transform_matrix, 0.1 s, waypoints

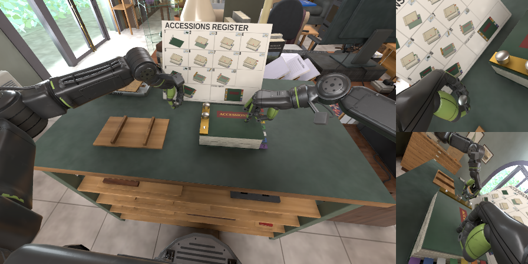R 496 -114 68, 7 35 -93, 20 91 36, 0, tips 21 44 80, 17 51 125, 6 44 75, -10 40 66, -20 34 61. L 572 153 51, 0 -1 -100, -94 35 0, 16, tips 15 -31 124, 24 -60 126, 6 -63 125, -10 -41 57, -21 -40 52. Base. Head 7 49. Camera 99 10 440, 65 8 -75, 12 -99 0
right matrix: -0.978 0.197 0.074 0.496 0.211 0.914 0.348 -0.114 0.001 0.355 -0.935 0.068; gripper: 0.000; thumb: 0.021 0.044 0.080; index: 0.017 0.051 0.125; middle: 0.006 0.044 0.075; ring: -0.010 0.040 0.066; little: -0.020 0.034 0.061
left matrix: -0.352 -0.936 -0.003 0.572 -0.936 0.352 -0.005 0.153 0.006 0.001 -1.000 0.051; gripper: 0.016; thumb: 0.015 -0.031 0.124; index: 0.024 -0.060 0.126; middle: 0.006 -0.063 0.125; ring: -0.010 -0.041 0.057; little: -0.021 -0.040 0.052
base: 0.000 0.000 0.000
head: 0.120 0.852

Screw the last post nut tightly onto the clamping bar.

right matrix: -0.977 0.204 0.068 0.495 0.215 0.918 0.334 -0.116 0.005 0.341 -0.940 0.058; index: 0.017 0.049 0.125; middle: 0.006 0.043 0.074
left matrix: 0.324 -0.946 0.000 0.502 -0.946 -0.324 0.002 0.091 -0.001 -0.001 -1.000 0.098; gripper: 0.001; thumb: 0.017 -0.048 0.118; index: 0.022 -0.050 0.122; middle: 0.006 -0.055 0.121; ring: -0.011 -0.042 0.056; little: -0.021 -0.041 0.052
head: 0.117 0.850
